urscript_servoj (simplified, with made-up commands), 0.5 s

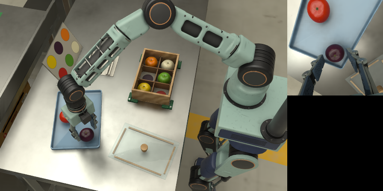R joints 2 60 42 80 -43 57 -99, 569 233 65, -1 0 -100, -52 -85 0, 64. Torso joints 435. Base. Camera 200 723 1174, 15 -53 -84, -96 -27 0
servoj([0.0281, 1.0498, 0.7278, 1.3927, -0.7539, 0.9923, -1.7237])
rq_move(136)
set_torso([0.435])
set_base([0.000, 0.000, 0.0000])

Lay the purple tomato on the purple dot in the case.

servoj([0.0232, 1.0583, 0.7207, 1.3930, -0.7571, 0.9821, -1.7155])
rq_move(171)
